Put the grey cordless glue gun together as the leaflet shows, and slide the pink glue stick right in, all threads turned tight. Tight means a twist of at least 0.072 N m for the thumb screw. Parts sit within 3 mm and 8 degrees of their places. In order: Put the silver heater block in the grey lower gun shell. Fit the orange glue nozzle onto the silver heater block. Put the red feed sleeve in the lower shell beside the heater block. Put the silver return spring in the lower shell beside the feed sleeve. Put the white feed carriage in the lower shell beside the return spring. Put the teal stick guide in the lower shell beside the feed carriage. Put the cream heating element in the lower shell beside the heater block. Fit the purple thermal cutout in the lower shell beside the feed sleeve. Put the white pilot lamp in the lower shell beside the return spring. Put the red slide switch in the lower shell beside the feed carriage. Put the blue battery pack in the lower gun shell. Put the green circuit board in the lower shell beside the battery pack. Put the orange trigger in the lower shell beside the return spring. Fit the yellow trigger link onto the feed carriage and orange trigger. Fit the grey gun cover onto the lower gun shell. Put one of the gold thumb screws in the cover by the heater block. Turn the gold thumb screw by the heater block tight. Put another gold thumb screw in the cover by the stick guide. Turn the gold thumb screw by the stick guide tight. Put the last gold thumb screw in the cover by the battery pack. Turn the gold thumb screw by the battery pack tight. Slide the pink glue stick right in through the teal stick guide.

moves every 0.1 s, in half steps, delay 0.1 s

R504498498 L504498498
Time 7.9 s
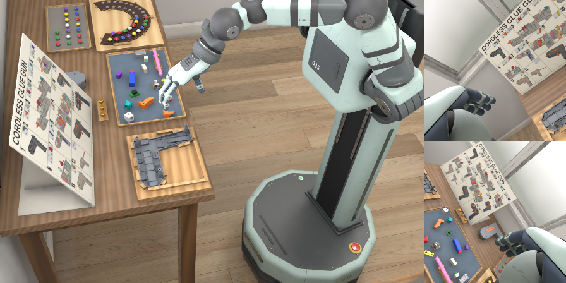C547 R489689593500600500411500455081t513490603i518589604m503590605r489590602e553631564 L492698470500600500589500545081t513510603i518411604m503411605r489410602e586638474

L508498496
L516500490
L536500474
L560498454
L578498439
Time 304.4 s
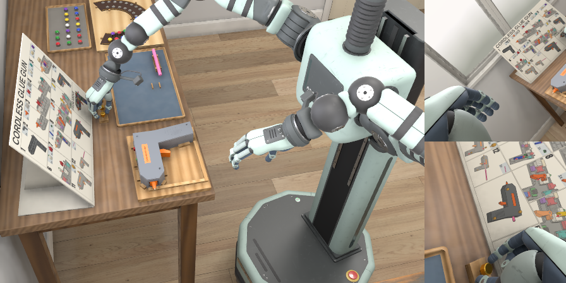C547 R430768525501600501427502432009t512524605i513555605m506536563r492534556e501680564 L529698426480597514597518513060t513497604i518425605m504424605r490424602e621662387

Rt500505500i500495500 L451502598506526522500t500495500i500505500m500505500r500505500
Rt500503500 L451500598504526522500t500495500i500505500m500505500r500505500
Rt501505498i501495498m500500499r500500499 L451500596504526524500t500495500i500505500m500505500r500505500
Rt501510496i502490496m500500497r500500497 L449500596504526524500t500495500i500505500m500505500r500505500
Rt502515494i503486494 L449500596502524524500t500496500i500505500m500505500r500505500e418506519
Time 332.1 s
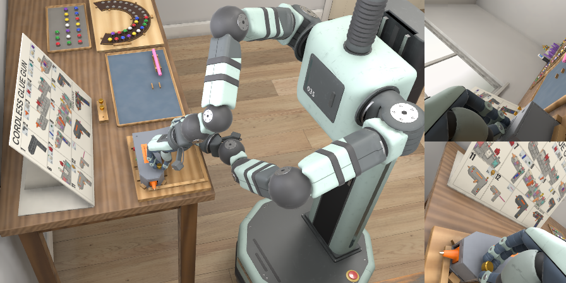C547 R477758467500600501410500545010t512528604i520552606m506550605r492535547e519671502 L487760502440568543555574460000t512460601i519457606m503458606r489461602e553713416

Rt500498500i500501500m500502500
Rt500495500i500506500m500507500r500500501
Rt500495500i499507499m499508500r500499504
Ri500504499m499505500r500498505
Rt501498500m500501500r500499505
Ri500499500m500499500r500500504
Rr500500503
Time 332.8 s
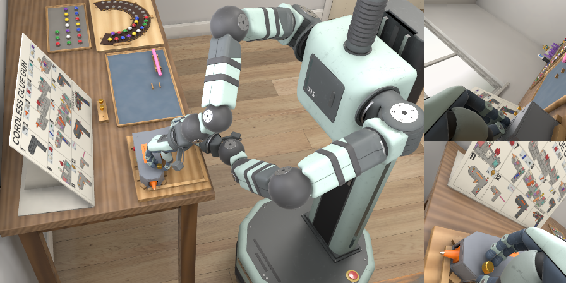C547 R477758467500600501410500545022t512523604i520557605m505558605r492534552e519671502 L487760502440568543555574460000t512460601i519457606m503458606r489461602e553713416

R500500502500482498500t500499500m500499500
R498498502500456498500
R498498504500426500500 Lt501500501
R498500504500400500500
R500500504498386500500 Li498507497
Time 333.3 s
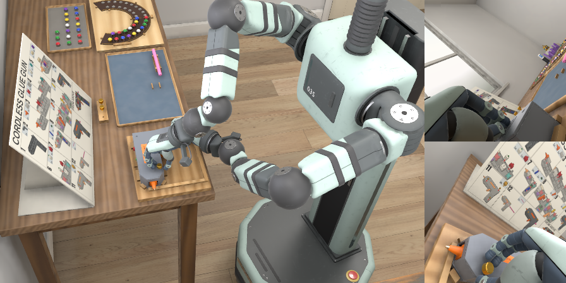C547 R477758467501600502401500517022t513522604i520557605m505556605r492534555e517666508 L487760502440568543555574460000t512459602i519457606m503457606r489461602e553713416

R498500502498384498500
R498500502498386498500 Lt501500500
R498500502500386500500
R498500502498384500500
R498500500498382500500
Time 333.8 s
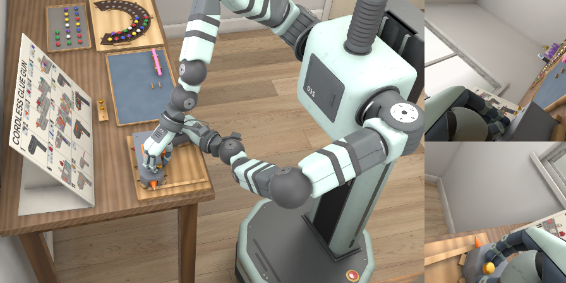C547 R478758468501600502434502425022t513522604i520557605m505556605r492534555e508662535 L487760502440568543555574460000t512459602i519457606m503457606r489461602e553713415

R496500502498380500500
R496500502500380500500 L502518500
R498500500500380500500
R500500500500380500500 L502520500
R502500500500380500500
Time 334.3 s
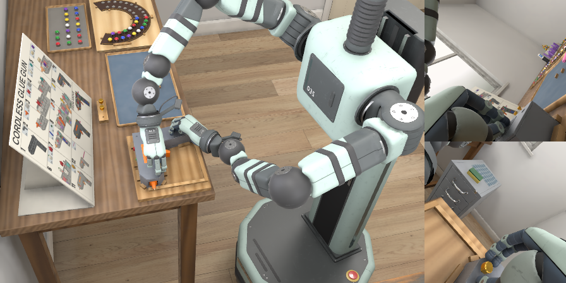C547 R477758467499600501534502406022t513522604i520557605m505556605r492534555e503671535 L487760502440568543555574460000t512459602i519457606m503457606r489461602e553713415

R502500502500380500500
R502500502500382498500
R500500502502382500500e517602412
R502500502502396500500t500503500i500497500m500496500
R502498502502418500500t500505500i500496500m500495500e532574432
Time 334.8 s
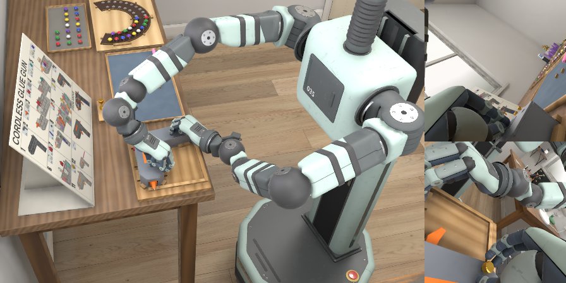C547 R476758467499600500599501486022t513522604i520557605m505556605r492534555e504692515 L487760502440568543555574460000t512459602i519457606m503457606r489461602e553713415

R502498502500448500500i500496500m500495500
R502498502500476500500t500504500i500496500m500495500
R502500504500508500500t500504500i500496500m500495500
R500500504500536500500t500504500i500495500m500494500
R500498506500566500500t500504500i500501500m500500499
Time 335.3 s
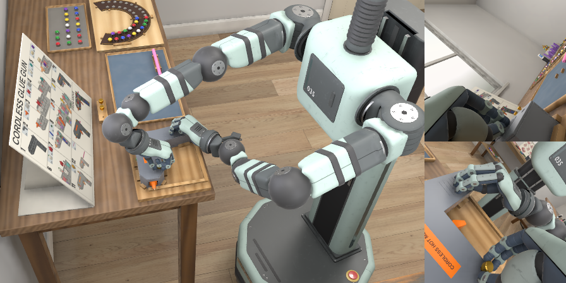C547 R477758467499600500597501525010t513528604i520551605m505549606r492534555e508702506 L487760502440568543555574460000t512459602i519457606m503457606r489461602e553713416

R500498504500596500500t501502499i500498499m500497498
R500498504500614500500t502506498i499496499m500496498r500500499
R500498504500620500500t502510496i499494498m499493497r500500497
R500498502500622500500t502511496e493422594
R502498502500622500500i499494498m500493497
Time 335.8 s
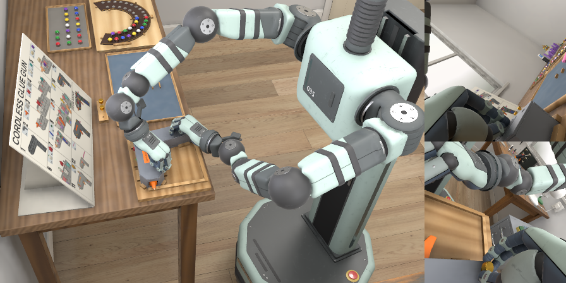C547 R477758467499600501584502446007t512529604i520550605m505548605r492534554e502682524 L487760502440568543555574460000t512459602i519457606m503457606r489461602e553713415

R502498502500620500500m500495498r500500498
R502498502500620500500t503511497r500500498
R502498502500622500500r500500498
R502498502500620500500
R502498500500618500500r500500498
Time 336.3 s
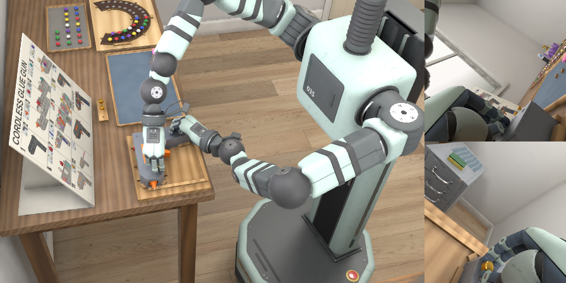C547 R477759468500600502491502400006t512530604i520550605m505547605r492534550e504668541 L487760502440568543555574460000t512459602i519457606m503457606r489461602e553713415

R502498500500616502500
R502498498500616502500
R502500498500614502500r500501499
R502500498500616502500
R500498498500620500500e535532384
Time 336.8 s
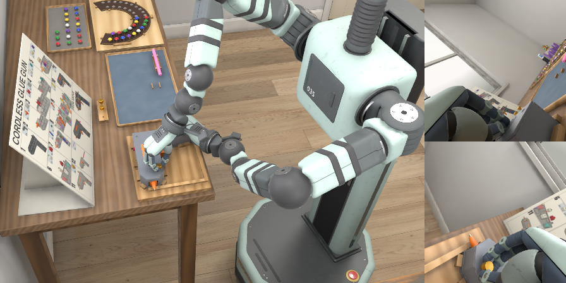C547 R477758468501600502410502456006t512530604i520550605m505547605r492534548e510662526 L487760502440568543555574460000t512459602i519457606m503457606r489461602e553713415

R500498498500614500500
R502498500500590502500m500496499r499501499
R502498500500562502500
R500498500500532500500
hold
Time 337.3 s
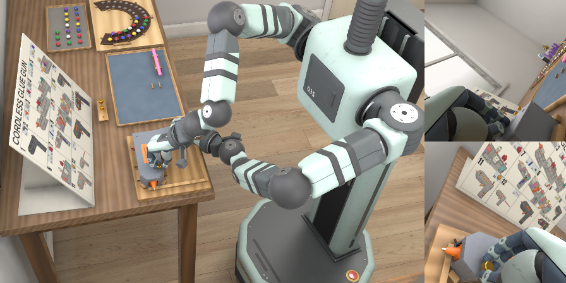C547 R477758468501600501408500539006t512530604i520550605m505547606r491535547e517670504 L487760502440568543555574460000t512459602i519457606m503457606r489461602e553713416

R500498500
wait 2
Rt503509497m500497498r500501500
Rt501504499i499498499m500499499
Rt500499500i500501500m500501500r500499500
Rr500499500
Rt500499500i500501500
Rt500499500m500501500
Rt500498500i500502500m500502500
Rt500495500i500505500m500508500r500500502
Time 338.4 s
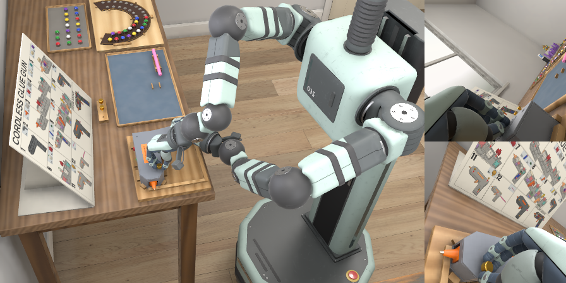C547 R477758468501600501410500543009t512528605i520552605m505549606r491535547e518671503 L487760502440568543555574460000t512459602i519457606m503457606r489461602e553713415

Rt501495500i500505500m500510499r500499504
Ri500503500m500507499r500499504
Rm500502500r501499505
Rr501499505
R500500502500498500500m500499500
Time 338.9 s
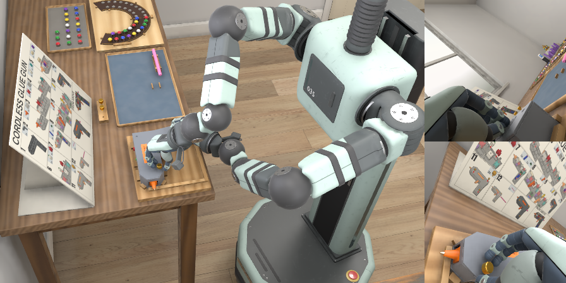C547 R477758467501600501410500543022t513523605i520557605m505558605r491534552e518671503 L487760502440568543555574460000t512459602i519457606m503457606r489461602e553713416

R500500502500480500500r500500502
R500500502500454500500
R498500504500422500500
R498502504500396500500
R500500504498388500500
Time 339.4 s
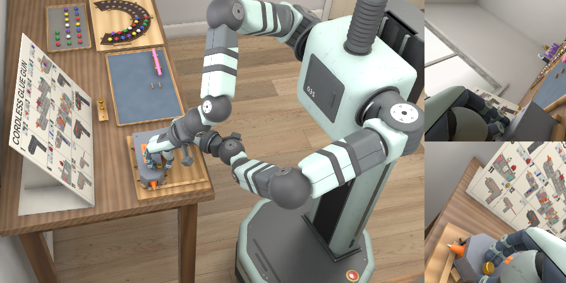C547 R477758467501600502401500513021t513523605i520557605m505557605r492534555e516666510 L487760502440568543555574460000t512459602i519457606m503457606r489461602e553713416

R500500502498386498500
R498500502500386498500
R498500502500386500500
R498500502498384500500
R498500500498382500500
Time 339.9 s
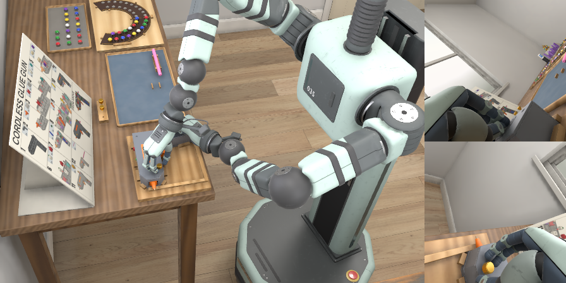C547 R477758468500600503437502423021t513523605i520557605m505557605r492534555e507662536 L487760502440568543555574460000t512459602i519457606m503457606r489461602e553713415

R498500500498382500500
R498500500500380500500
R498500500500380500500
R500500500500380498500
R500500502500382498500
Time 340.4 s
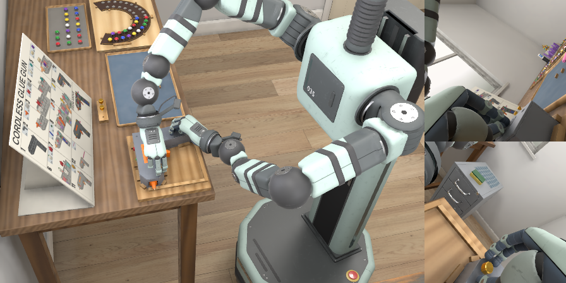C547 R477758467499600501537501407021t513523605i520557605m505557605r492534555e503671535 L487760502440568543555574460000t512459602i519457606m503457606r489461602e553713415

R502500502500380500500
R502500502500382500500
R502500502502382500500i500499500
R500500502502396500500t500504500i500495500m500496500e529596414
R502498502502420500500t500505500i500494500m500495500
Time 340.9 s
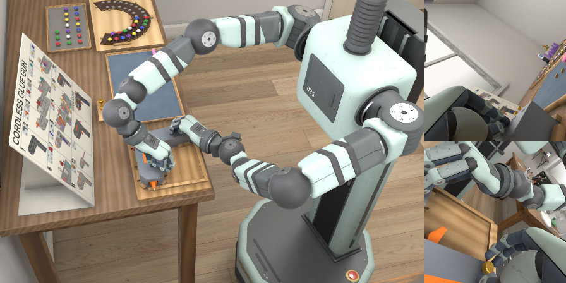C547 R476758467499600500599501489021t513523605i520556605m505557605r492534555e504693514 L487760502440568543555574460000t512459602i519457606m503457606r489461602e553713415

R504496502500450500500t500505500i500494500e522540460
R502498502500478500500t500505500i500494500m500495500
R500498504500510500500t500504500i499494500m500495500
R500500504500536500500t500505500i499499499m500495500
R500500504500564500500t500500499m500495500
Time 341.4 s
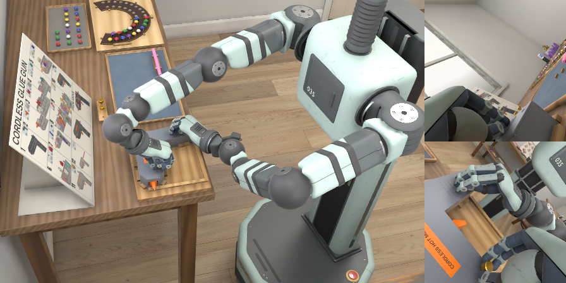C547 R477758467499600500597501526009t513529605i521550606m505550605r492534555e508702506 L487760502440568543555574460000t512459602i519457606m503457606r489460602e553713416

R500500504500588500500t501504499i499494498m500498499
R500500504500602500500t502508497i499491498m500497498r500500498
R500500504500606500500t502513496i498490498m500496497
R500498502500610500500m500495497r500500497
R500498502500610500500e495438584
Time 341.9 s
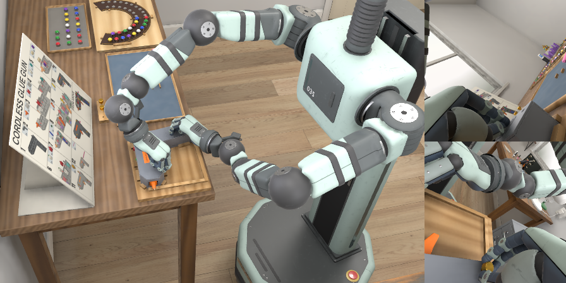C547 R477758467499600501588501452006t512530604i521548606m505548605r492534554e502683522 L487760502440568543555574460000t512459602i519457606m503457606r489461602e553713415

R500500502498608500500r500500498
R500500502498606502500r500500498
R500500500500606502500
R500500500500608500500t504512496r500500498
R500500500500608500500
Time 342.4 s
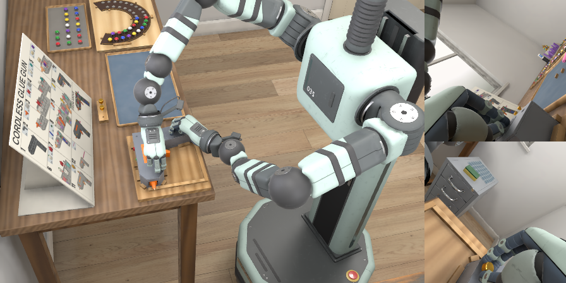C547 R477758468500600501510501400006t511530604i520548606m505548605r492534551e503670541 L487760502440568543555574460000t512459602i519457606m503457606r489461602e553713415

R500500500500608500500r500500498
R500500500500608502500
R500500500500606502500
R500500500500608500500r500501499e527494406
R500500500500608500500
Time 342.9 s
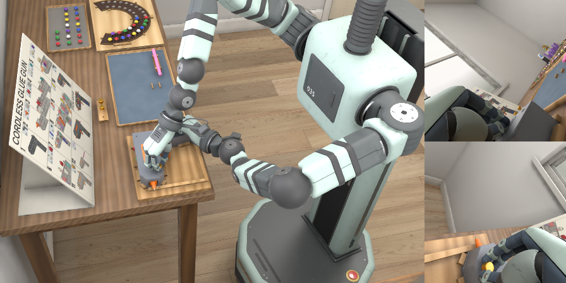C547 R477758468500600502424501436006t512530604i520548606m505548605r492534549e508662533 L487760502440568543555574460000t512459602i519457606m503457606r489461602e553713415

R500500500500610500500
R500500500500610500500
R500498500500596500500r500501499
R502500502500574500500e530532430
R502500502500548500500
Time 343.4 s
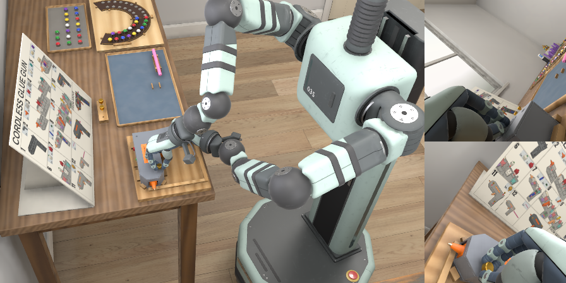C547 R477758468501600501403500523006t512530604i520548606m505548605r492535548e516668508 L487760502440568543555574460000t512459602i519457606m503457606r489460602e553713415

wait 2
Rt503511496
Rt502505499i499496499m500498499
Rt500499500i499500500m500501500
Ri500501500
Rt500499500
Ri500500499m500501500
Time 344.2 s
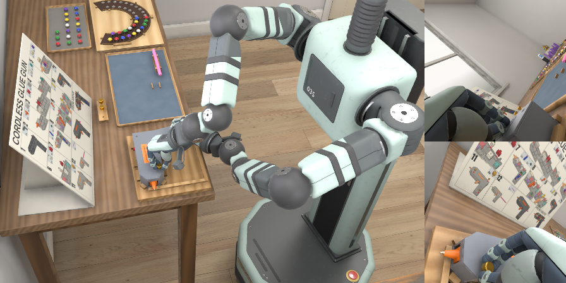C547 R477758467500600501410500543009t512528605i520550607m505550605r492536547e519670502 L487760502440568543555574460000t512459602i519457606m503457606r489461602e553713415

Rt500498500i500501500m500501500
Rt500495500i499505500m500505500r500500501
Rt500494500i500509499m500508500r500499504
Rt501496500i499507499m500506500r500499504
Ri500502499m500502500r500499505
Rr500499505
